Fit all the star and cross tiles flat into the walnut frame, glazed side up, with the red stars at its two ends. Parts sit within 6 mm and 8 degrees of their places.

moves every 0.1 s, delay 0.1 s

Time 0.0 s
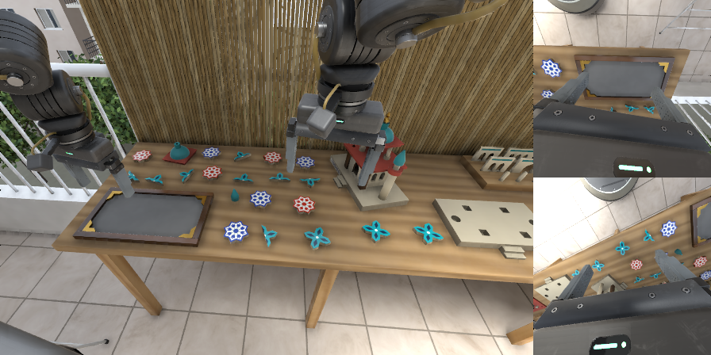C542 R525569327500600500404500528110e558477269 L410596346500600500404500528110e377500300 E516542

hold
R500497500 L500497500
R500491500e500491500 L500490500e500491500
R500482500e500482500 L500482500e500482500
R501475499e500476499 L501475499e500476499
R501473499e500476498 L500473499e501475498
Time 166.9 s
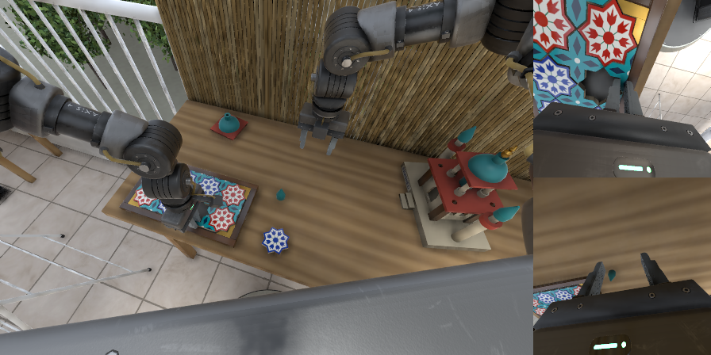C557 R533629355500600500595500468063e584533337 L450656312500600500469500405009e401550317 E492557

L500501500500500500509
hold
hold
hold
hold
L500493499
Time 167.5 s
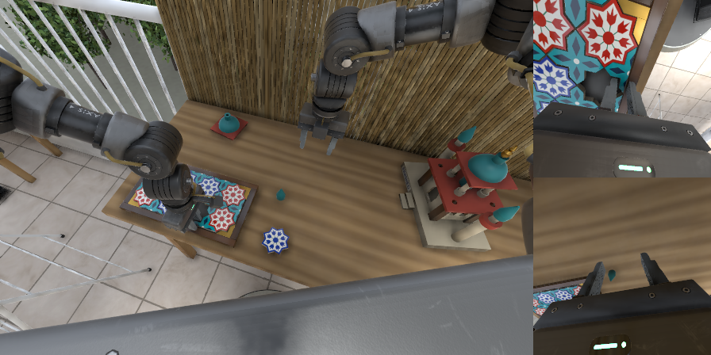C557 R533629355500600500595500468063e584533337 L450656312500600500469500405018e401550317 E492557

L501487499500500500540
L507483499500501500540
L515483498500502500540
L530489495500504500537
L543496493500506500500
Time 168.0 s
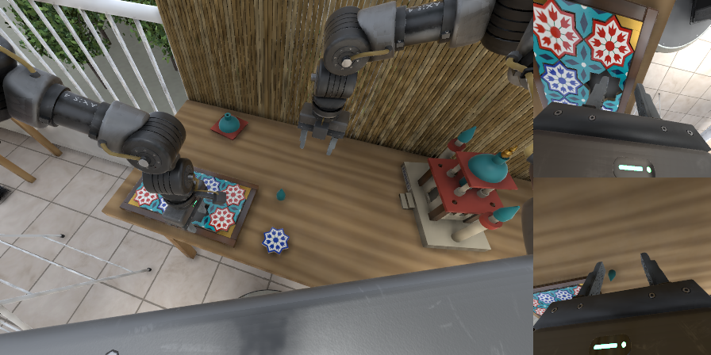C557 R533629355500600500595500468063e585533337 L457649311500600500466500406058e407545319 E492557

L552500492500507500500
L555500491500508500500e560502509
L556500491500508500500
L555500491500508500500
L552505491500507500500
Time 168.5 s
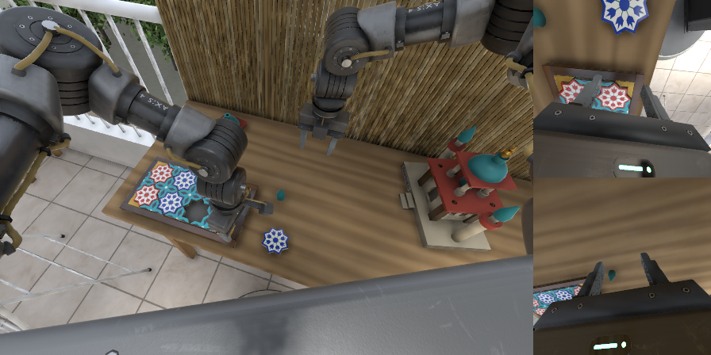C557 R533629355500600500595500468063e584533337 L484650307500600500454500411069e436547323 E492557

L545510493500506500500
L533513495500505499500
L520513497500503499500e516517497
L509510499e506518498
L502506500e500514499
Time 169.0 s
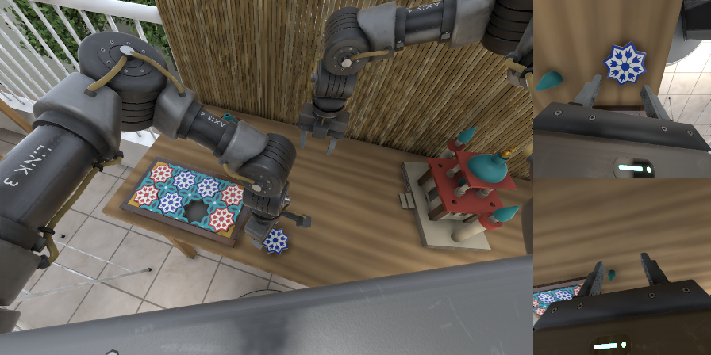C557 R533629355500600500595500468063e584533337 L500655304500600499448499415069e450555322 E492557

Le497507500
hold
hold
L500502499
L501504499
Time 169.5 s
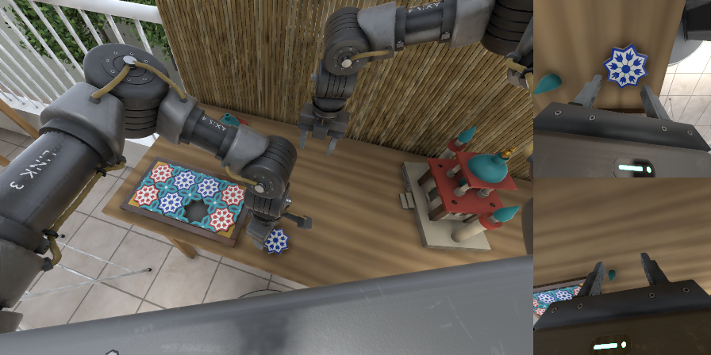C557 R533629355500600500595500468063e584533337 L500656304500600500448500415069e450557322 E492557

L501507499
L500508499
hold
L500502500
hold
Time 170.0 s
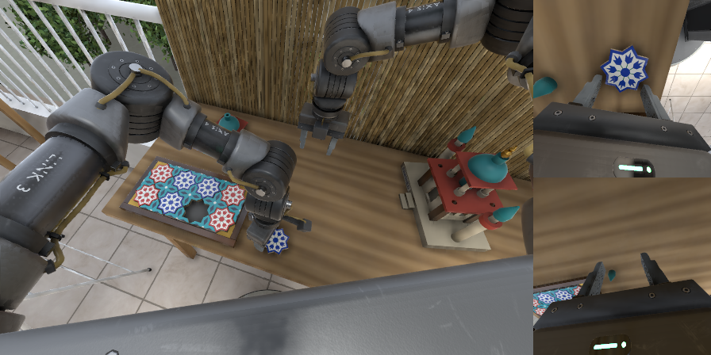C557 R533629355500600500595500468063e584533337 L500659304500600500448500415069e450559321 E492557

L500500500500500500476
hold
hold
hold
hold
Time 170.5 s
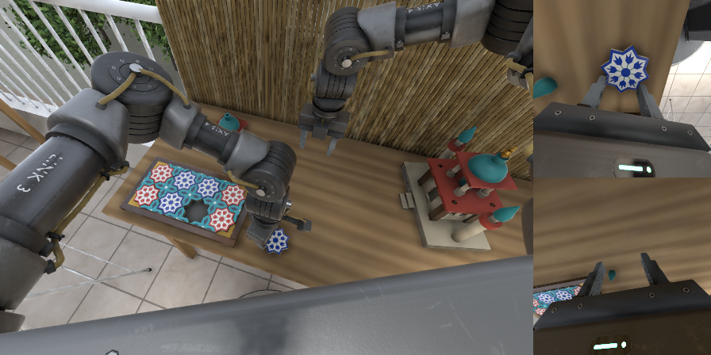C557 R533629355500600500595500468063e584533337 L500659304500600500448500415054e450559321 E492557

hold
L500496500
L500489500
L497482501
L491478503500499500500
L479477507500498500500
L466480511500496500500
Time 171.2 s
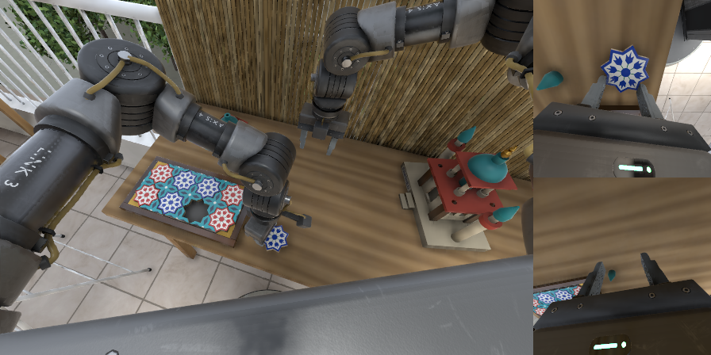C557 R533629355500600500595500468063e584533337 L497652305500600500448500414054e445552322 E492557

L455487515500495500500
L450494517500494500500
L448498517500494500500
L448500517500494500500
L448500517500494501500
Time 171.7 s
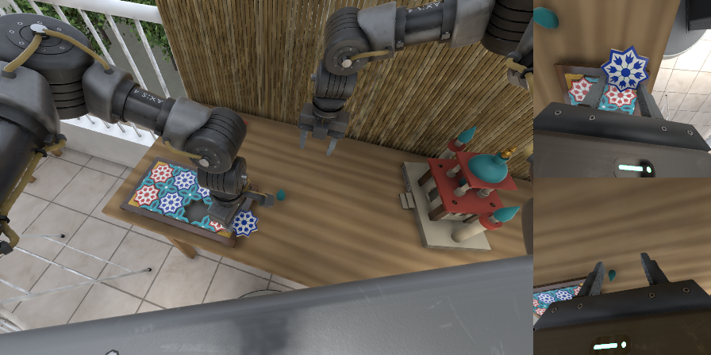C557 R533629355500600500595500468063e585533337 L474647313501600500457500410054e419548322 E492557

L448500518500494501500
L451501517500494500500
L455504515500494500500
L464507512500496500500
L476510508500497500500e481504492
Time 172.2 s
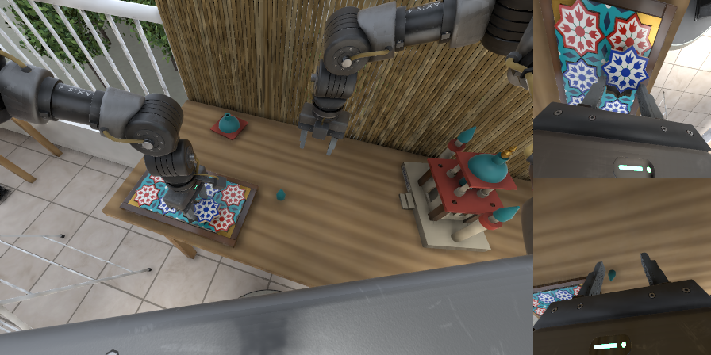C557 R533629355500600500595500468063e585533337 L449648321500600500466500406054e396547315 E492557

L487510504e491504496
L495507502
hold
L501501500
hold
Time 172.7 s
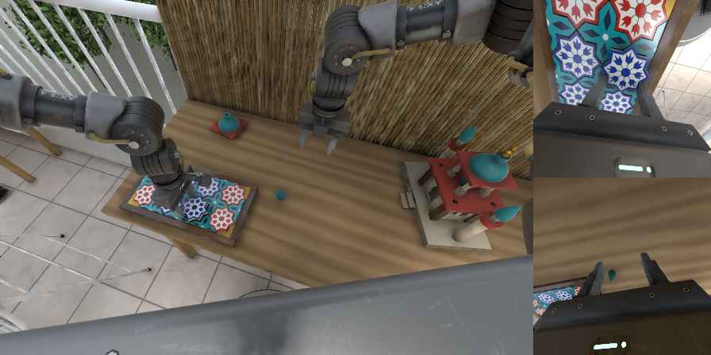C557 R533629355500600500595500468063e584532337 L444651323500600500468500405054e394548314 E492557

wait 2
L500499500
L499499500
L499501500
L499503500
L500505500
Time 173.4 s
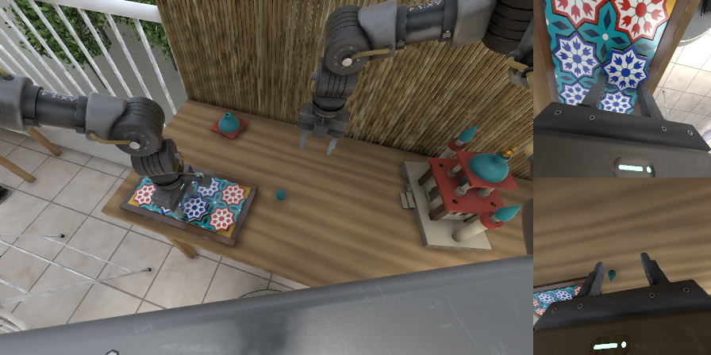C557 R533629355500600500595500468063e585533337 L444652323500600500468500405054e394549314 E492557

L500506500
L500506499
L500504499
L500502500500500500510
L500501500500500500509
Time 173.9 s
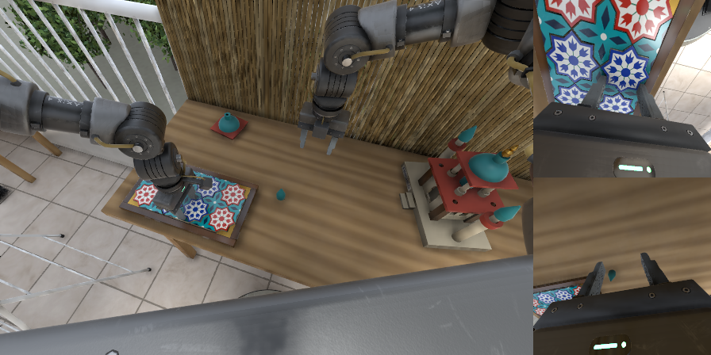C557 R533629355500600500595500468063e585533337 L444655323500600500468500405054e394551314 E492557

hold
hold
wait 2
L500493500
L500486499500500500507
L496482496
